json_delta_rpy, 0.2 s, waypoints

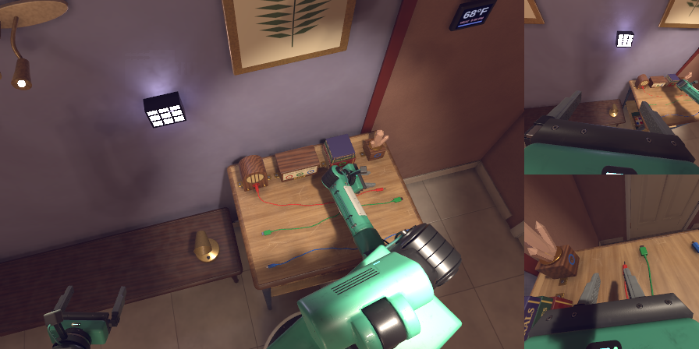R 410 -588 896, -31 -75 -59, -92 40 -3, 44. L 501 367 1445, 68 -52 -53, -64 -76 -8, 110. Base. Camera 92 154 2381, 37 -26 -89, -64 -77 -5

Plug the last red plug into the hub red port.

{"right": {"position": {"x": -23.9, "y": -34.8, "z": -26.0}, "rotation": {"roll": 0.4, "pitch": 0.0, "yaw": -8.5}}, "left": {"position": {"x": 0.5, "y": -0.2, "z": -0.1}, "rotation": {"roll": 0.1, "pitch": 0.0, "yaw": 0.0}}, "base": {"forward": 0.0, "left": -0.1, "turn_left": 0.0}}
